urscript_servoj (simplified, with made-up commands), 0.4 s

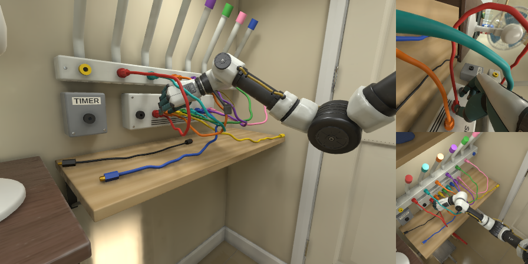R joints 38 31 91 50 -61 -90, 680 -392 914, 79 -33 -52, 37 93 -5, 10, tips 15 29 125, 15 65 125, 7 44 74, -10 40 66, -21 39 60. Torso joints 255. Base. Camera 342 155 979, 37 -91 -20, -92 -38 3
servoj([0.6563, 0.5416, 1.5862, 0.8772, -1.0585, -1.5742])
rq_move(227)
set_thumb([0.015, 0.029, 0.125])
set_index([0.015, 0.065, 0.125])
set_middle([0.007, 0.044, 0.074])
set_ring([-0.010, 0.040, 0.066])
set_little([-0.021, 0.039, 0.060])
set_torso([0.255])
set_base([0.000, 0.000, 0.0000])

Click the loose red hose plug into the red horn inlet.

servoj([0.6755, 0.5222, 1.5934, 0.7314, -1.1125, -1.4110])
rq_move(224)
set_thumb([0.015, 0.028, 0.125])
set_index([0.015, 0.066, 0.125])
set_middle([0.006, 0.044, 0.075])
